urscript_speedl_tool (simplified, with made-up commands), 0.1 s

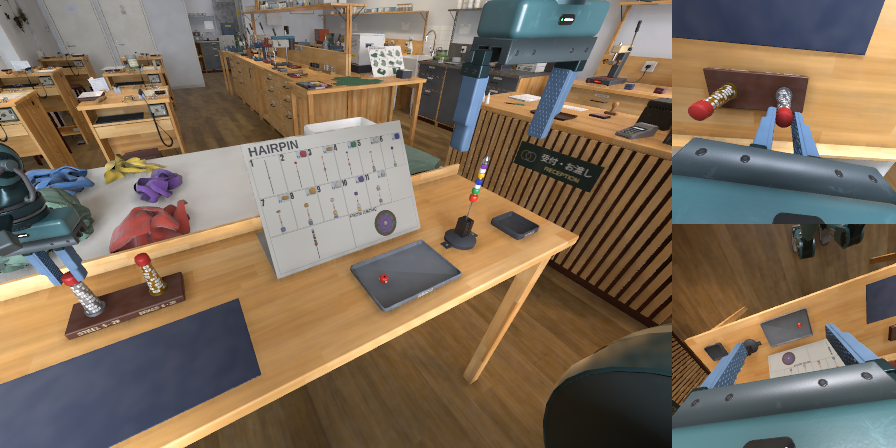R 195 105 329, 0 100 0, -93 0 -36, 110. L -472 363 349, 0 100 1, -95 0 -32, 23. Base. Camera 476, 0 59 81, 100 0 0

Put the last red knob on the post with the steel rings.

right: speedl(in_tool([0.000, 0.000, 0.000, 0.00, 0.00, 0.00]), a=5)
right: rq_move(0)
left: speedl(in_tool([0.000, 0.000, 0.000, 0.00, 0.00, 0.00]), a=5)
left: rq_move(226)
set_base([0.000, 0.000, 0.00])
